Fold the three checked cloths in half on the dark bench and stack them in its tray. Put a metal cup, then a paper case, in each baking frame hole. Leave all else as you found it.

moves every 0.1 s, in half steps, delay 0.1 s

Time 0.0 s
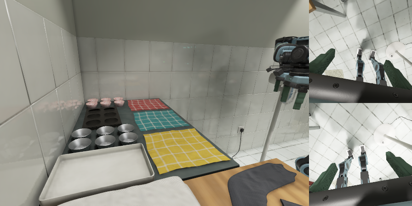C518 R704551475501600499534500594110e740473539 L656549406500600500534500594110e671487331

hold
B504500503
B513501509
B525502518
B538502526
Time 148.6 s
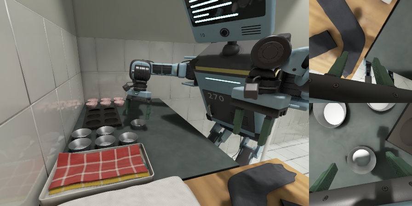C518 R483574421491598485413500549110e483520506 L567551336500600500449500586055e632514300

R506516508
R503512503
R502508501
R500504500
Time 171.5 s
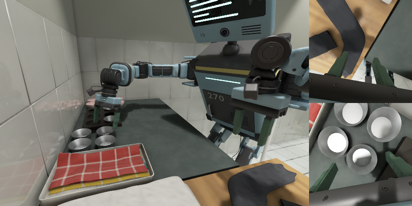C518 R448576399487597478413500549109e481522484 L567551336500600500449500586055e632514300

hold
hold
R500502500
R500504500
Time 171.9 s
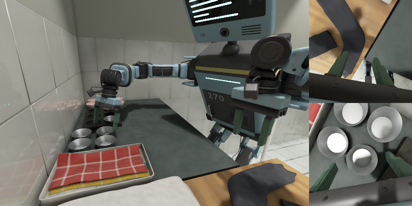C518 R448577399487597477413500549109e481522484 L567551336500600500449500586055e632514300

R500510500
R500516500
R500520500
R498520499
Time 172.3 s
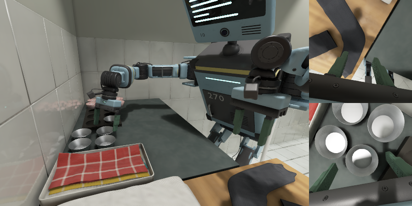C518 R448580399487597478413500549109e481524484 L567551336500600500449500586055e632514300

R498520499
R500518500
R502514501
R500508500
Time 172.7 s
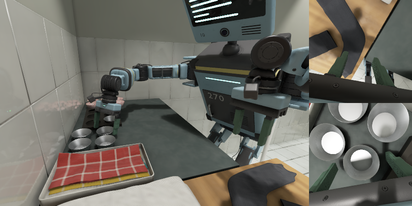C518 R448584399487597478413500549109e481526484 L567551336500600500449500586055e632514300

hold
hold
hold
R500500500500500500496
hold
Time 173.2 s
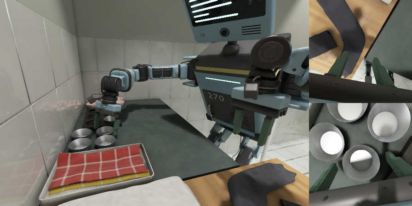C518 R448584399487597477413500549105e481526484 L567551336500600500449500586055e632514300

R500500500500500500496
hold
R500500500500500500496
hold
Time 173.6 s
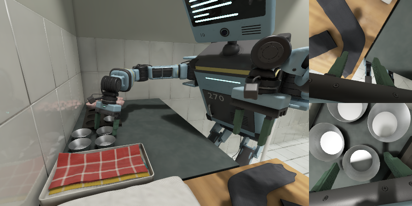C518 R448584399487597477413500549097e481526484 L567551336500600500449500586055e632514300

R500500500500500500496
hold
R500500500500500500496
hold
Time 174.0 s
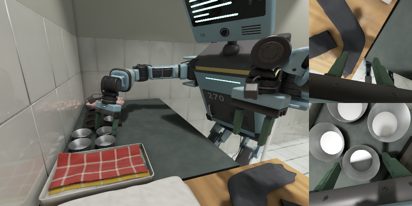C518 R448584399487597477413500549089e481526484 L567551336500600500449500586055e632514300

R500500500500500500496
hold
R500500500500500500496
hold
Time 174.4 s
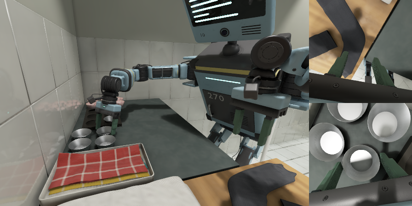C518 R448584399487597477413500549081e481526484 L567551336500600500449500586055e632514300

R500500500500500500496
hold
R501500498500500500496
hold
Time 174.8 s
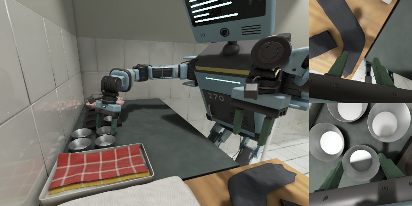C518 R448584399487597477413500549077e481526484 L567551336500600500449500586055e632514300

hold
hold
R500494500
R499486502
R499472504
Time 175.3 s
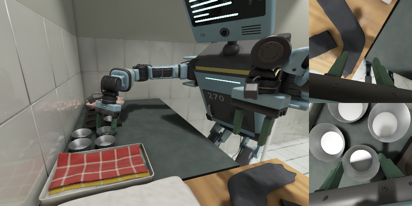C518 R448583399487597477413500549077e481525484 L567551336500600500449500586055e632514300

R496462507e498476506
R487456521
R475456536500498500500
R464466552
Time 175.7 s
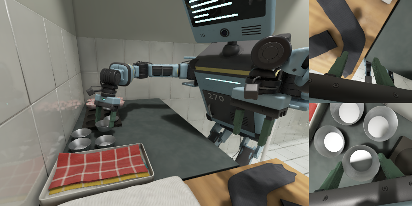C518 R445574403487597477412500548077e480521487 L567551336500600500449500586055e632515300

R457476562500498500500
R453484568500496500500
R453490569
R453498569500498500500e505496539
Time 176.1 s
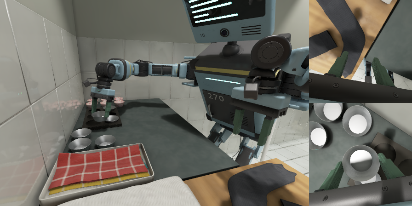C518 R435570418488597477411500546077e481520496 L567551336500600500449500586055e632515300

R453502569500498500500e503494532
R451502569502496501500
R453506568
R456510564500498500500
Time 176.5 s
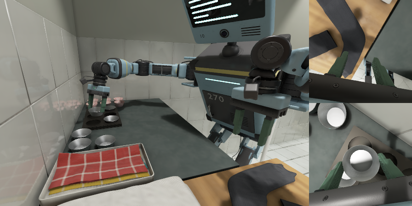C518 R426570431488597477410500544077e482520502 L567551336500600500449500586055e632515300

R460516557
R468516545
R478520533
R488516519
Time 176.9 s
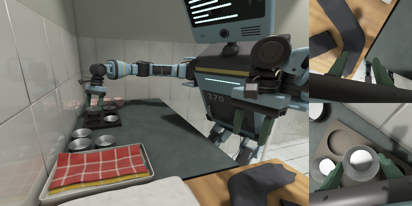C518 R418574443489597477410500544077e483522506 L567551336500600500449500586055e632515300

R493514508
hold
hold
hold
